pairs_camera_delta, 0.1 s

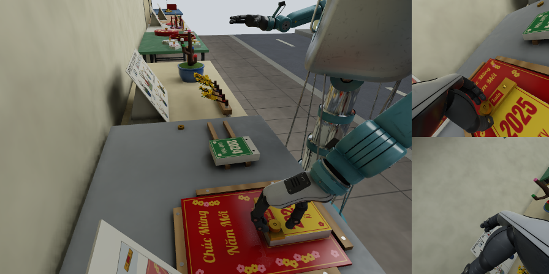R 165 -512 1024, -60 40 -69, -80 -34 50, 96, tips 15 -12 123, 21 106 124, 4 106 125. L 144 175 472, 1 85 53, 100 0 -1, 35, tips 15 -22 124, 23 -72 125, 6 -72 125. Base. Camera 459, 0 -84 -54

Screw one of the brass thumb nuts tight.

R: position x=+0 y=+0 z=+0 | L: position x=-2 y=-1 z=+2 rotation rx=+0.3 ry=-10.0 rz=-5.9 grip=+1 thumb thumb_x=+0 thumb_y=-1 thumb_z=+0 index index_x=+0 index_y=+0 index_z=+0 middle middle_x=+0 middle_y=+0 middle_z=+0
